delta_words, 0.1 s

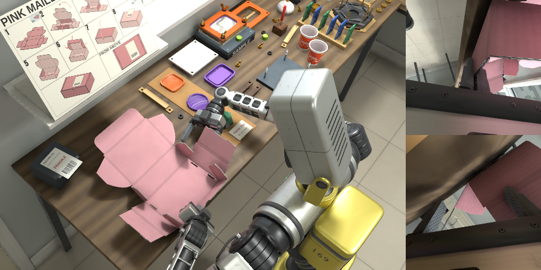R 77 1255 898, -45 27 -85, 76 -38 -52, 108. L 86 1256 631, 11 66 75, -69 -49 53, 3. Base. Camera 1303, 6 80 59, 100 -8 0

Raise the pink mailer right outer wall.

R left 21 down 3 near 20 tipnear 1 ccw 4 tipleft 1 close 1 L right 2 up 1 cw 1 close 3 B500500500
